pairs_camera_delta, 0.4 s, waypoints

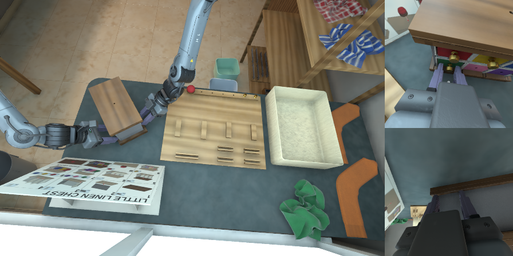R -347 26 776, 47 1 88, -51 -81 29, 50. L -222 -40 816, -70 59 40, -51 -81 29, 28. Base. Camera 796, 7 -38 -92

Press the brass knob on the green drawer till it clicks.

R: position x=+0 y=+0 z=+0 | L: position x=+17 y=-12 z=+6 rotation rx=+0.1 ry=+0.1 rz=-0.1 | base forward=+0 left=+0 turn_left=+0.0
